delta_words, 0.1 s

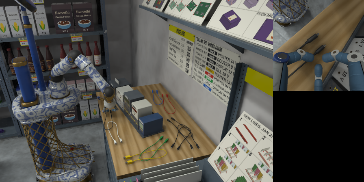R -216 901 1420, -6 87 48, 80 -25 55, 20, tips 0 -19 131, 15 9 131, -15 9 131. Base. Camera 1790, -1 46 89, 100 2 0

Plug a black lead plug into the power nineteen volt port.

R left 21 down 7 away 2 tipaway 5 ccw 2 tipleft 1 close 1t500500500i500500501m500500501 B500500500
